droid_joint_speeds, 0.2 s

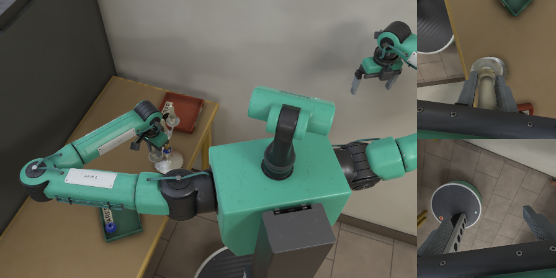R joints 16 113 7 126 -58 96 -144, 354 -415 1231, 0 0 -100, 0 -100 0, 110. L joints 80 74 -85 135 -96 89 -167, 397 315 998, 0 0 -100, 75 66 1, 28. Torso joints 678. Base. Camera -460 257 2207, 58 -9 -81, -17 -98 -1

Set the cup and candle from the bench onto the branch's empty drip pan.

[0.00, 0.00, 0.00, 0.00, 0.00, 0.00, 0.00, 0.00, -0.02, 0.00, 0.01, 0.00, -0.01, 0.00, 0.32, 1.00, 0.000, 0.000, 0.000, 0.00]
